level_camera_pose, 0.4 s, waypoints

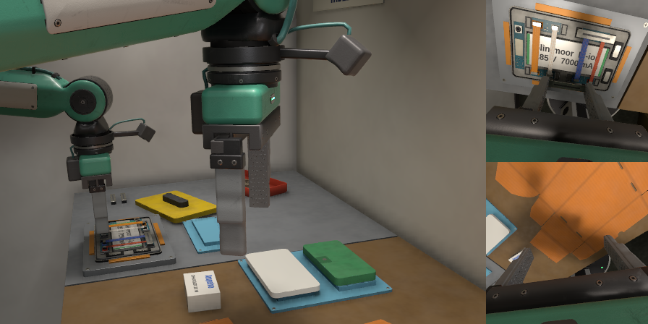R 0 159 443, 0 100 0, -21 0 -98, 110. L -252 300 831, 1 100 1, 28 0 -96, 55. Base. Camera 353, -1 24 97, 100 3 0
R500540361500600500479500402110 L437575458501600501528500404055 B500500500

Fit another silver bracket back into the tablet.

L439578451501600500527499404040
